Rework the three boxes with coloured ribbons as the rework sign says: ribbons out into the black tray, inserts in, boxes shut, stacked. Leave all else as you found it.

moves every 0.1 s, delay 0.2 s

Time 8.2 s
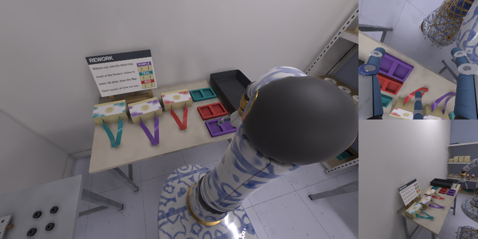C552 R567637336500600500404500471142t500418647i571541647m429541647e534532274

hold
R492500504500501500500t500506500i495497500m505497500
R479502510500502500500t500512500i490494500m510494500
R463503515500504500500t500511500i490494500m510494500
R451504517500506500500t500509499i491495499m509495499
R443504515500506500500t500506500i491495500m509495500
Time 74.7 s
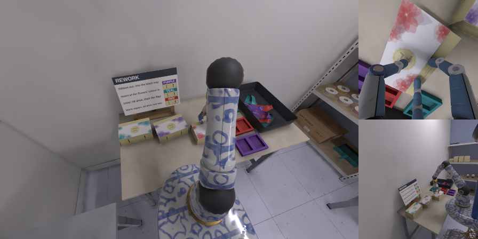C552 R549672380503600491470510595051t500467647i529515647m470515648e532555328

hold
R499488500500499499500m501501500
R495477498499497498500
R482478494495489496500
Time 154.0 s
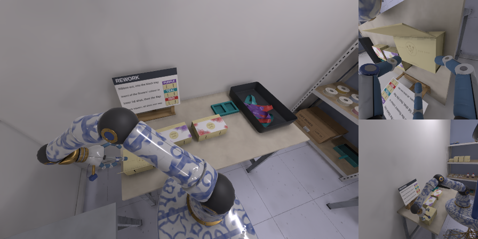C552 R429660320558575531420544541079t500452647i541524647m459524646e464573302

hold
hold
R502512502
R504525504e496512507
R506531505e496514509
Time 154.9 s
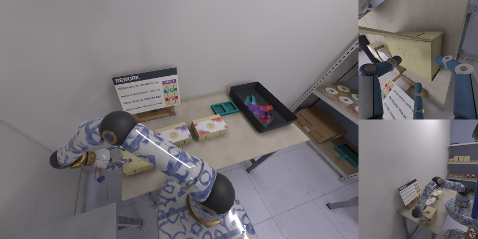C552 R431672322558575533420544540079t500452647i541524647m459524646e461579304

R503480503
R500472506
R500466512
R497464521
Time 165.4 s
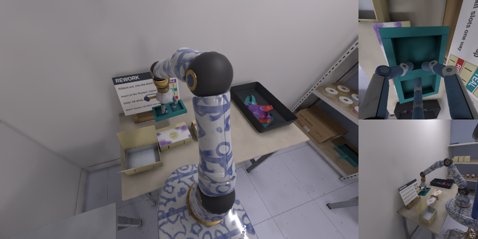C552 R484642381508599509523490597026t500480645i516507644m478512646e518544313

R442494473502500498500
R443494474502500499500
R447495475502499499500
R458496480502499500500
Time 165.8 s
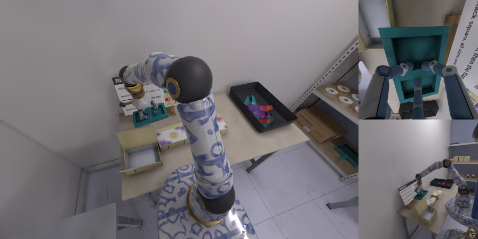C552 R458639369510599512522486596026t500480645i516507644m478512646e507545310

R471498486502500500500
R485499493i496502499
hold
hold
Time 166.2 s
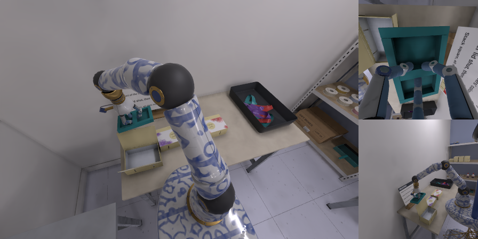C552 R442637362511598515522483596026t500480645i516507644m478512646e498548308

Rm509494496
hold
hold
R504500486
R508500470501501499500
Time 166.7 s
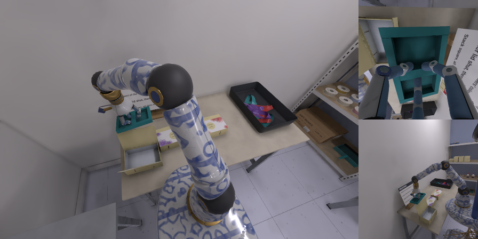C552 R442637362511598514522483596026t500480645i516507644m478512646e498548308

R512499455502502499500
R515501447502502498500
R516507444501502497500
R514515448499502496500
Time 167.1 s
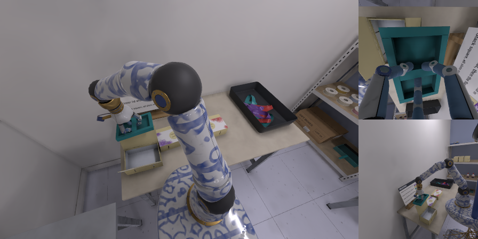C552 R446638347512598516524481595026t500480645i516507644m478512646e501543301

R508530465496502495500
R501543482494502494500e478514519
R498546493494502494500e473520526
R499542497495502495500
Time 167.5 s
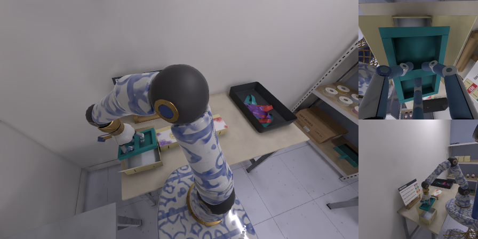C551 R450647329518597514525482595026t500480645i516507644m478512646e502540294

R500535498
R499528500
R497517502
R494508504501499501500
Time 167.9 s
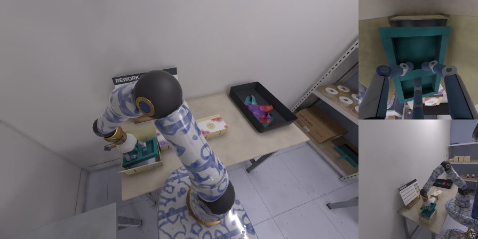C552 R450665327524597508526486595026t500480645i516507644m478512646e492548302

R493504505502499501500
R493503504503499501500
R496504502507499501500m509493496
R499506499510498502500
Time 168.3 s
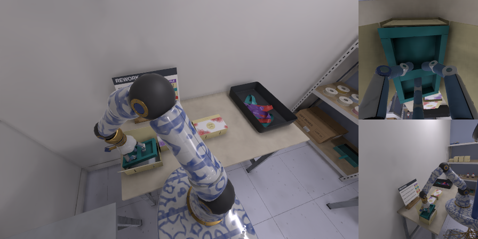C552 R447669329523597510525484595026t500480645i516507644m478512646e488551304

R501510497511497502500
R502515498509497502500
R502518499507498502500
R501520499505499502500t500503499i497500499m511496496
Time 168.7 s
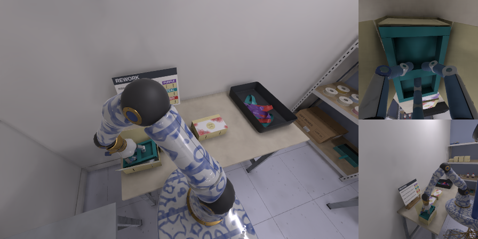C552 R447672329520595524522472593026t500479645i516507644m477511646e485551300

R501521499503499503500
R501521500500500505500
R503519501497500509500
R505517501496500514500
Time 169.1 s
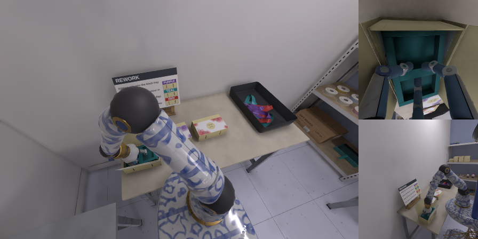C552 R447681329516594530522467592026t500479645i516507644m478512646e480554297

R506519501498500514500t500502499m509496497
R506518501499499511500i499502500
R502510500501498507500t500501499i500504501m509498497
Rm509499497
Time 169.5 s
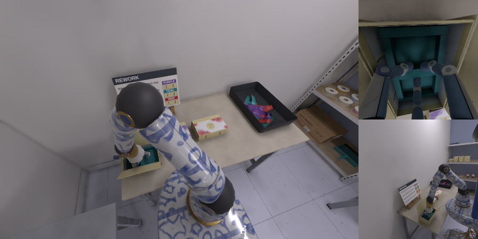C552 R448687329498597523529479593025t500480645i515504642m477510646e482553300

Rt500499500i500506502
hold
Rm509499497
hold
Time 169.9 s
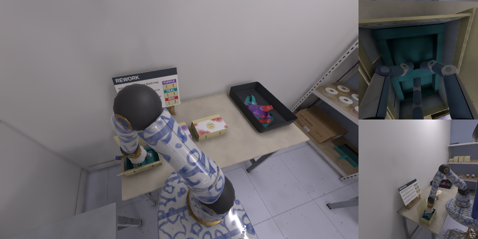C552 R448689329494597522529481594025t500480645i515504643m477510646e481553299

Rt500500499i499503501m507499498
Rt500500499i500501500m502500499
Rt500499500i501500500m499500500
Rt500499500i501501500m499501500
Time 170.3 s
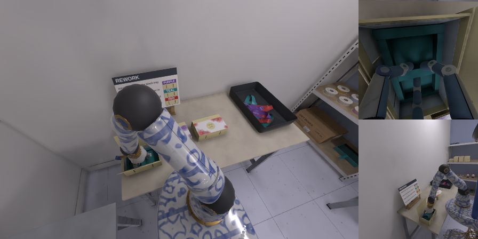C552 R448689329494597522529480594025t500480645i516504643m477510646e481553299

Rt500498500i502502500m498501500
Rt500497500i503503501m498502500
Rt500496500i504503501m498502500
Rt500496501m499501500
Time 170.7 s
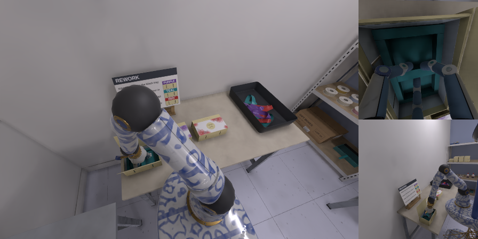C552 R448689329494597523529480594028t500478645i517504642m475511646e481553298

hold
R500499500t500498500m501499500
R500497501t500499500
R500491501t500501500
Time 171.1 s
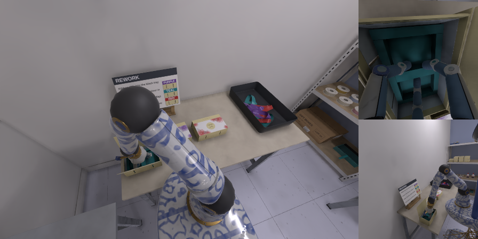C552 R448689329494597523528479594035t500474646i520507643m474512646e480553297

R500483500t500500501i501502501m500501500
R500469500t500499501i503505502m500502500
R500458500t500497500i504506502
R501451500t500498500i504505502m500502500
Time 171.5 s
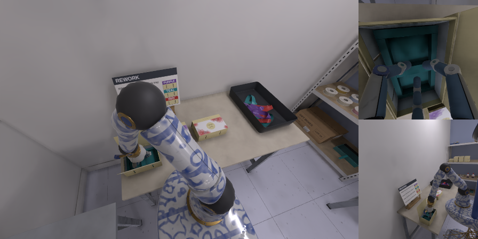C552 R448683329494597524528479594035t500474646i520508644m474512646e484551298

R500451500t500498500
R500460500i502502501
R500471500
R499485500
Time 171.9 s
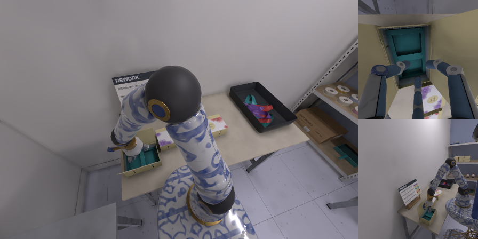C552 R448663329494597524528479594041t500472646i524513646m474514646e500541295

hold
R500500500
hold
hold
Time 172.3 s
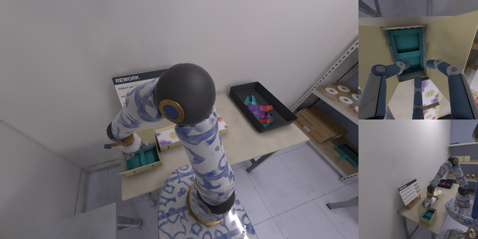C552 R448658329494597524528479594042t500471646i525514646m474514646e505539292

hold
R500487501t500496500i503503500m497502500
R499474502499501499500t500490500i508505500m492505500
R498467508495508496500t500486500i512508500m488508500
R495468516489515493500t500483500i515509500m485509500e498505516
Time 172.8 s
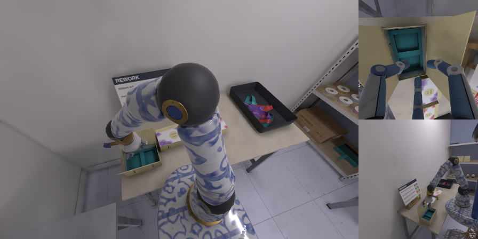C552 R448654329494597523529479594045t500469646i526515646m473515646e506538291

R493475523483519491500t500482500i516509500m484509500
R493483527478521491500t500485500i515508500m486508500
R493487528476520493500t500490500
R493489527476517495500i505503500
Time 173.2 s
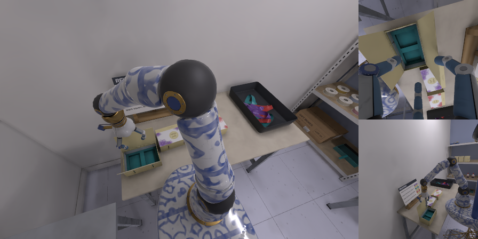C552 R447642336508600505547492588085t500449646i543525647m457525647e506540297

R496491521480512497500
R498495515486508499500
R499497508492504500500
hold
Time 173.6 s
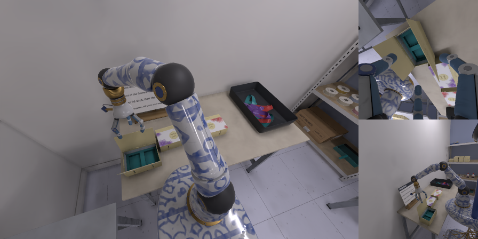C552 R445637344512595472565514574099t500442646i550529647m450528647e499551314

hold
hold
hold
R502510494
R504520487
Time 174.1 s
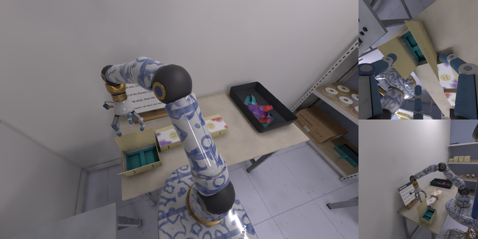C552 R444637346511594467567517572100t500442646i550529647m450529647e498554318

R506526481
R508526477
R512518465
R515508454
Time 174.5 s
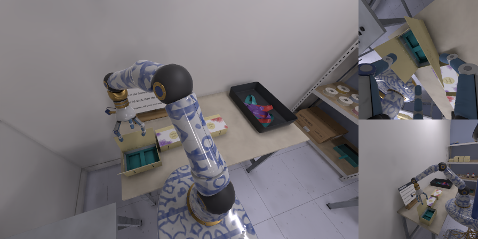C552 R446644341511594467567517572100t500442646i550529647m450529647e499553317

R517506449
R517509451
R516513455
R514518461e505494489
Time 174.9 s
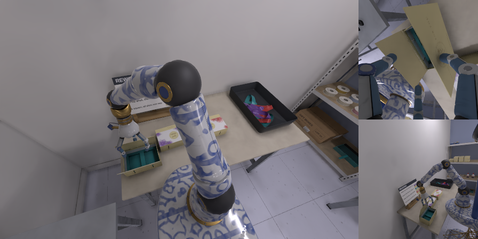C551 R451650323511594468567517572100t500442646i550529647m450529647e502546308

R509526474e497502503
R504533488e489510513
R500534499e485514518
R498530505500501500500e486516518
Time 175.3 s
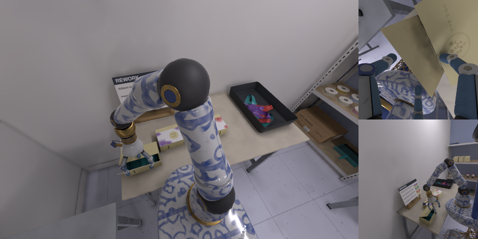C551 R457658307511594468567517572100t500442646i550529647m450529647e504543304

R495519516
R492509525
R490503530
R489502532i507504500
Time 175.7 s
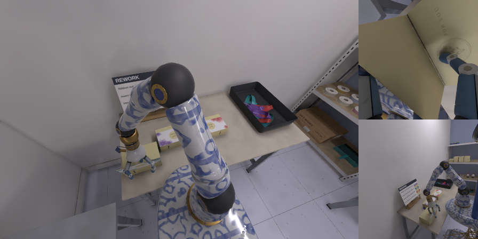C552 R456670309511594467568517572098t500442646i547527646m450529646e498549311

R490503530502500501500i509505500
R492504526504500501500i511506500
R496505515508500503500i513507500
R499507504512500504500i515509500
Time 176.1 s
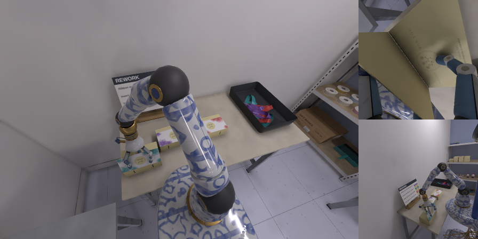C552 R452671322510594469567517572094t500442646i543525646m450529647e496553316

R501509499515500505500i517510500
R501509499514500504500i518511500
R500507500513500504500i518511500
R499505503512500504500i518511500
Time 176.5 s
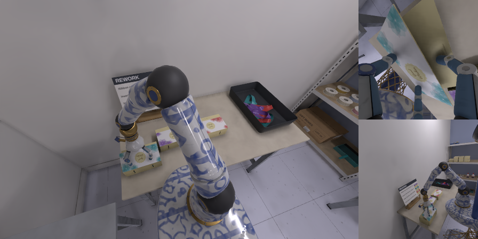C551 R451673325505599485567508574095t500442646i544525645m450529646e496550311

R498503508509500503500i513508499
R496502512506500503500i498499500
R496500513505500503500i490494501
R497497511504500502500t500502501i496498502m508501502
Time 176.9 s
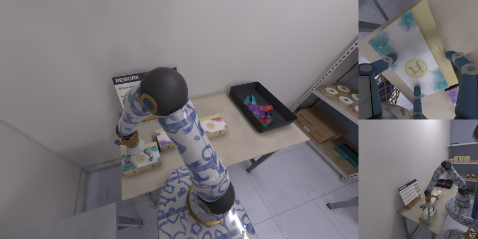C551 R450674327500600502566498575111t500442646i562536646m446527646e494547303

R499488502501499501500t500509500i491494502m516495501
R502478493497499500500t500516499i484490501m522489499
R504474489495500499500t500522497i473484499m527485495
R504477489495500499500t500492500i500500499m491505500
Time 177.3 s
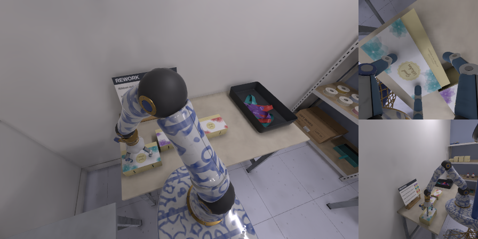C552 R450672330498600506566496575101t500444647i555532647m452528647e495546301

R502487493
hold
R500499500499500499500
hold
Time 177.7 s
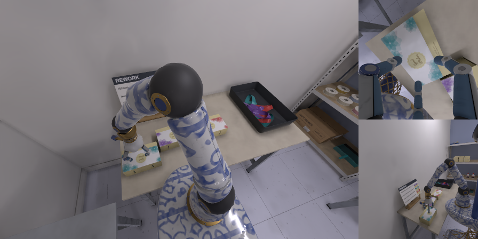C552 R451663326499600501566500575084t500448647i544525648m458524647e501542298

hold
hold
R498500500500492501500t500495500i504503500m496503500
R497499500500482502500t500490500i509506500m491505500
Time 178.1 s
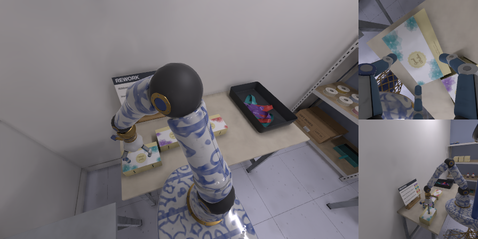C552 R451663326500600500566500575099t500442646i550528647m450529647e501542299

R495497500499474503500t500489500i513508500m487508500
R494497500499468504500t500485500i516509499m485509500e509500511
R494497500500465505500t500487501i514507500m487508500
R493496500500465505500
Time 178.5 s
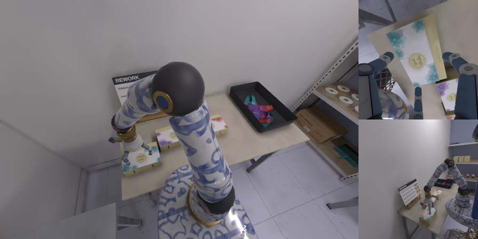C552 R449662326498600499547502588117t500434647i557534647m442533647e502542300

R493496499501465505500t500496500i503502500
R493496500502464505500t500496499
R493496500502464506500t500498499
R493497500503465506500
